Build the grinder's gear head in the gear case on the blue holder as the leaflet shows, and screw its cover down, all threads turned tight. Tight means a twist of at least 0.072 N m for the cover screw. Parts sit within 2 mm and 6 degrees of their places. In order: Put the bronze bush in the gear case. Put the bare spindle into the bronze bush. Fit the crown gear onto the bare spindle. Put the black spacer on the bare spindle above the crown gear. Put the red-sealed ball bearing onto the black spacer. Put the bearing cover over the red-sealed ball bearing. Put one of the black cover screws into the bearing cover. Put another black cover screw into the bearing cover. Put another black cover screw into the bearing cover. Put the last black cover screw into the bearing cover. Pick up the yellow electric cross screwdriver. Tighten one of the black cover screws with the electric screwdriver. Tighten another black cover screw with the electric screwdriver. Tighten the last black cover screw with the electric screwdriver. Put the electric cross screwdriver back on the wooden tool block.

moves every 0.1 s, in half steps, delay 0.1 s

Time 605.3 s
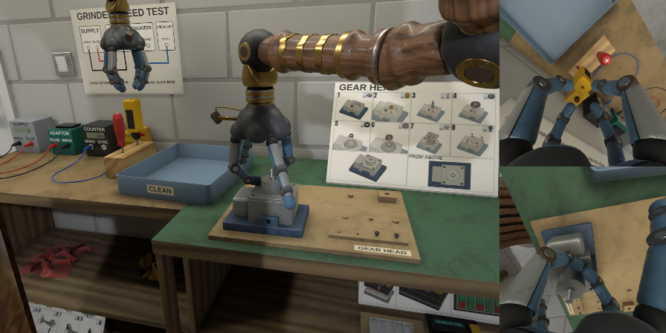C518 R506574439500600500592500538003t500489663i639500663m500512663r360500663e570500356 L401529544500600500475500403052t500536679i536500679m500465678r465500679e345448455

R507500493500474500500
R506498494500478500500
R504500495500484500500r501500500
R502502496500492500500
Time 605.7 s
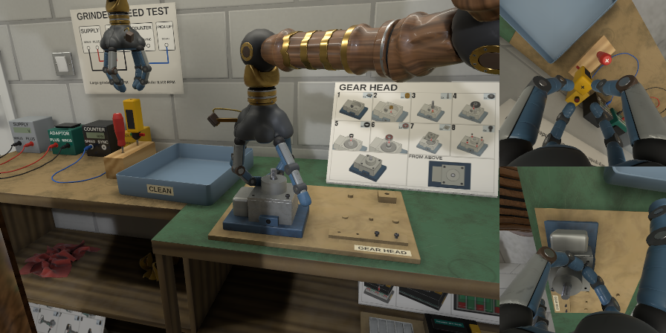C518 R507574438500600500584500555003t500489662i639500663m500512663r360500662e573496357 L401529544500600500475500403052t500536679i536500679m500465678r465500679e345448455

Rr501500501
R501502497
hold
hold
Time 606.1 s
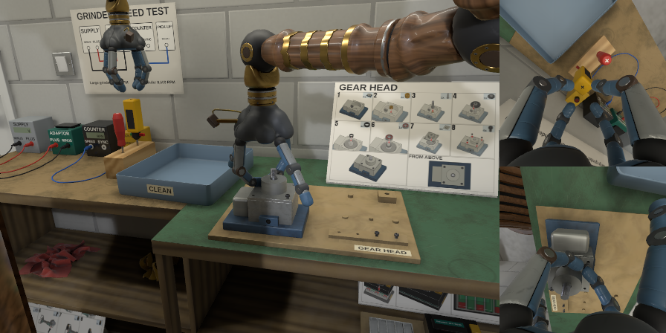C518 R507574438500600500582500557003t500489662i639500663m500512663r360500663e573496357 L401529544500600500475500403052t500536679i536500679m500465678r465500679e345448455

R503498498494488499500
R503494498488476496500
R500494500483482492500
R498496501478494488500
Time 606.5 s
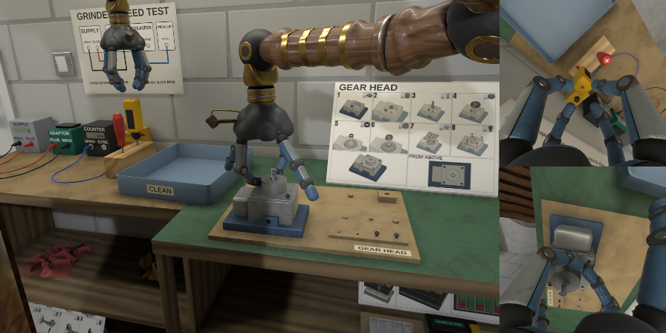C518 R507574438503600494576501565003t500489662i639500663m500511663r361500663e573493361 L401529544500600500475500403052t500536679i536500679m500465678r465500679e345449455

R498496501473500484500
R498494501469502481500e449472581
R498494501469500481500
R497496502471500483500e440464582
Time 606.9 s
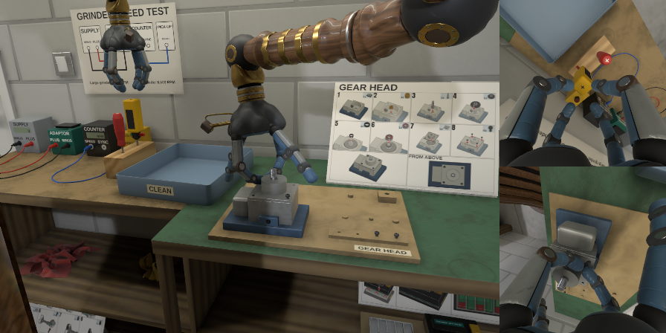C518 R507573438515595474576506565003t500489662i639500663m500511662r361500663e565489375 L401529544500600500475500403052t500536679i536500679m500465678r465500679e345449455

R498498501472500485500e443456578
R499496503477500486500e446458569
R500496500487500491500
hold
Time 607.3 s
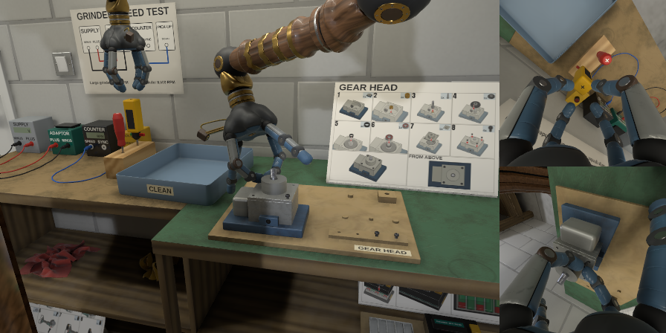C518 R507572438526586456577510563002t500489662i639500663m500511662r361500663e553481391 L401529544500600500475500403052t500536679i536500679m500465678r465500679e345449455

hold
hold
hold
hold
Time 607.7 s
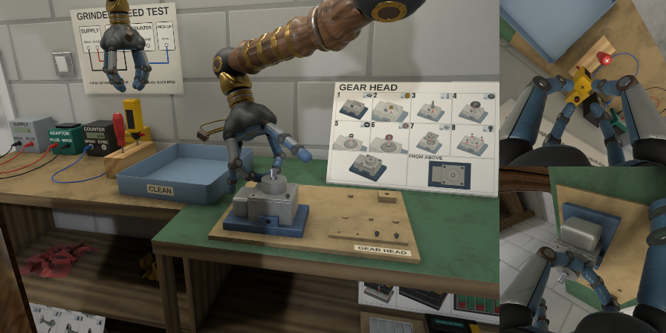C518 R507572438526586456577510563002t500489662i639500663m500511662r361500663e552480392 L401529544500600500475500403052t500536679i536500679m500465678r465500679e345449455

hold
hold
hold
hold
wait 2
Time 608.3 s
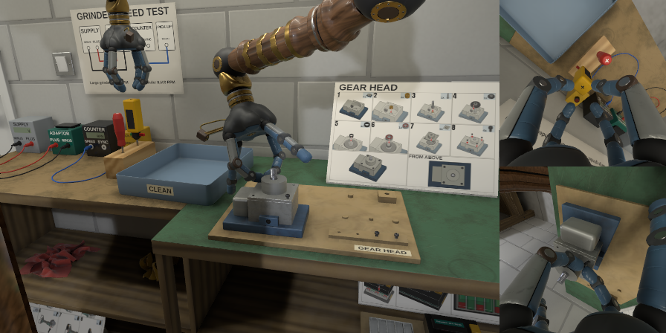C518 R507572438526586456577510563002t500489662i639500663m500511662r361500663e552480392 L401529544500600500475500403052t500536679i536500679m500465678r465500679e345449455

R502498496
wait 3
Re494490509
R502498499e495482515
Re493482516
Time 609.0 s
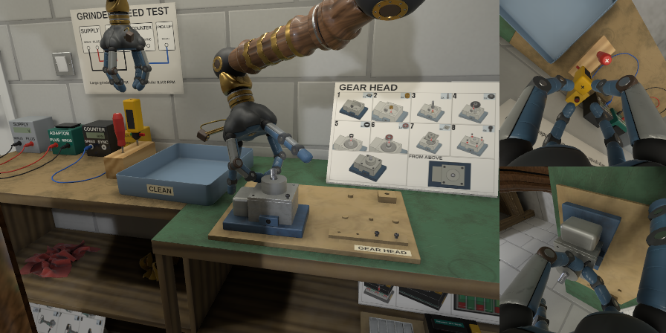C518 R507572438526586456577509564002t500489662i639500663m500511662r361500663e553479392 L401529544500600500475500403052t500536679i536500679m500465678r465500679e345448455

R502500499e492484514
R499500498
R499500498
R500500500
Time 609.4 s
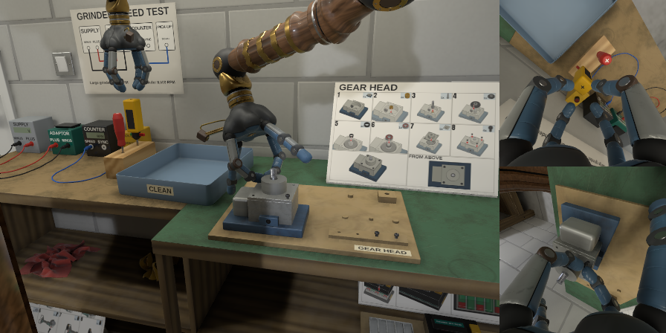C518 R507572439526586456577510564002t500489662i639500663m500511662r361500663e552476394 L401529544500600500475500403052t500536679i536500679m500465678r465500679e345448455

hold
R499500498
R499498498
hold
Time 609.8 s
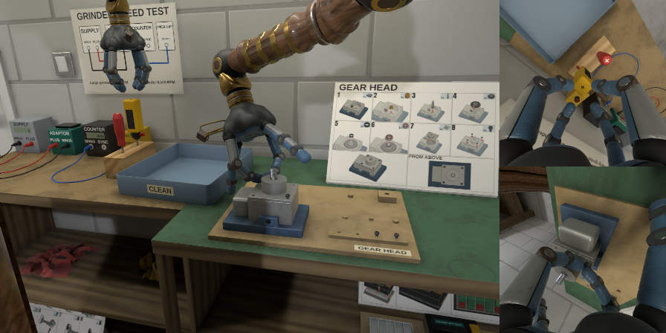C518 R507573439526586456577510563003t500489662i639500663m500511662r361500663e552476394 L401529544500600500475500403052t500536679i536500679m500465678r465500679e345448455

R500496500
hold
R499498498
hold
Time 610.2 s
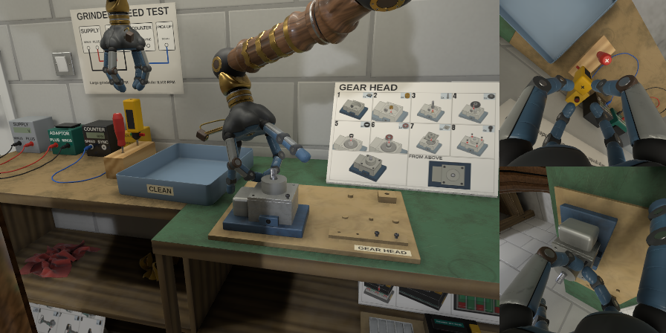C518 R507572439526586456577510563002t500489662i639500663m500511662r361500663e552476395 L401529544500600500475500403052t500536679i536500679m500465678r465500679e345448455

R501498497
hold
hold
hold
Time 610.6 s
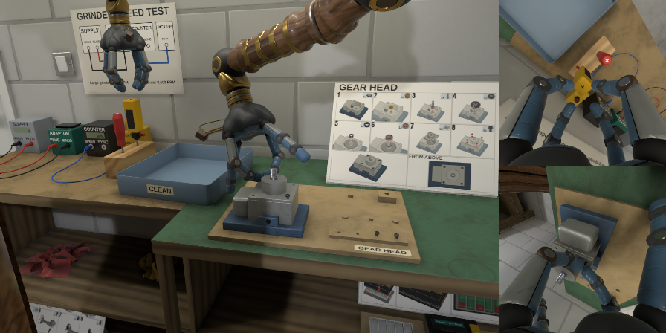C518 R506572439526586456577510563002t500489662i639500663m500511662r361500663e551476395 L401529544500600500475500403052t500536679i536500679m500465678r465500679e345448455

R501498497
R499496498
hold
R499498498
R500498500
R500496500
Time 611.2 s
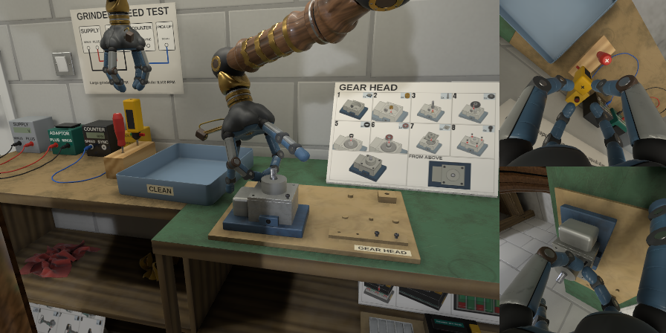C518 R506572440526586456577510563002t500489662i639500663m500511662r361500663e551476395 L401529544500600500475500403052t500536679i536500679m500465678r465500679e345448455

hold
hold
hold
R501498494
hold
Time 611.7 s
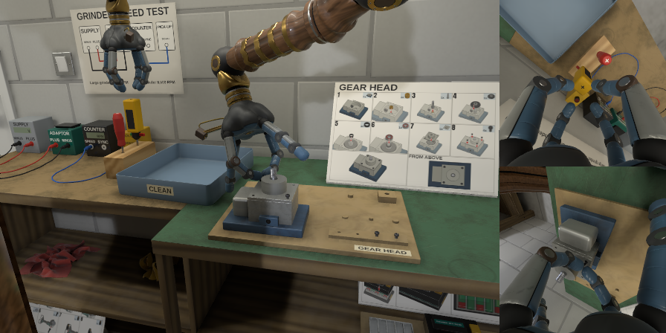C518 R506572440526586456577510563002t500489662i639500663m500511662r361500663e551476395 L401529544500600500475500403052t500536679i536500679m500465678r465500679e345448455

R502500496
R502500496
R502500496
R501500497
